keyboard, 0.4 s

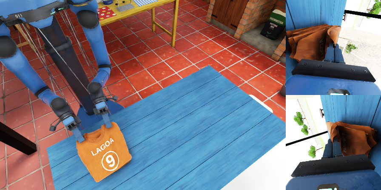R -365 760 324, 56 43 -71, -26 90 33, 6. L -234 760 399, 37 42 -83, 17 -91 -39, 6. Base. Camera 1676, -6 79 61, 100 7 0

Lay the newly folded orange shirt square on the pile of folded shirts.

R> a4 f17 w7 k1 x6 L> a4 f17 w7 k1 x3
